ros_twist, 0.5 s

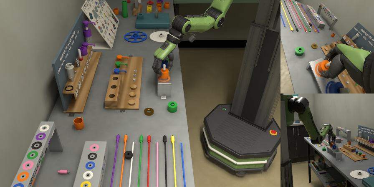R 604 -241 124, -2 2 -100, 96 -28 -3, 38, tips 15 20 125, 24 72 125, 6 73 126, -10 43 56. Base. Camera 1479 428 857, -57 -54 -62, -67 74 -3

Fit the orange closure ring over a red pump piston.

twist: {linear: {x: 0.000, y: 0.000, z: 0.000}, angular: {x: 0.00, y: 0.00, z: 0.00}}
gripper: {position: 0.048}
thumb: {thumb_x: 0.000, thumb_y: -0.015, thumb_z: 0.001}
index: {index_x: 0.000, index_y: 0.013, index_z: 0.000}
middle: {middle_x: 0.000, middle_y: 0.012, middle_z: 0.001}
ring: {ring_x: 0.000, ring_y: -0.003, ring_z: 0.009}
cmd_vel: {linear: {x: 0.000, y: 0.000}, angular: {z: 0.000}}
